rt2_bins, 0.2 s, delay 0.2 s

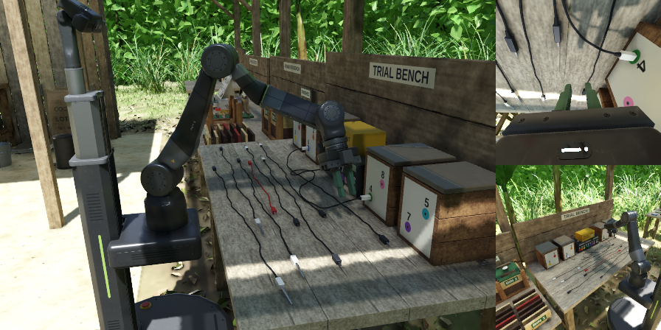R 585 -320 96, 11 -40 -91, 96 27 0, 26. Base. Camera 152 -1291 512, 15 94 -30, 99 -17 -3

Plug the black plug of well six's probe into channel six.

0 139 93 123 127 128 109 195 128 128 128
